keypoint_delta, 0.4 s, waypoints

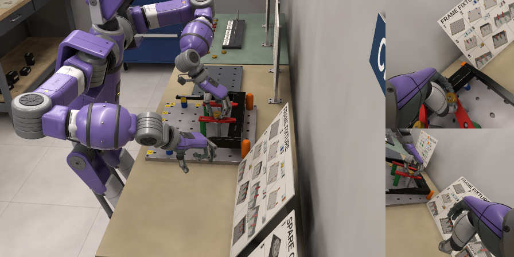R -28 760 969, 16 98 8, 88 -17 45, 62, tips 15 8 124, 23 85 125, 6 85 126, -10 41 66. L 43 817 1324, 0 100 1, -96 0 30, 21, tips 17 -29 124, 23 -66 125, 6 -66 125, -10 -41 63. Base. Camera 924, -3 55 83, 100 6 0

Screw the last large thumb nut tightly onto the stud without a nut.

R501500500503499503495501499t500500500i500500500m500500500r500500500 L500500502529500511473501488t501470487i498514495m500516493r500500495 B500500500
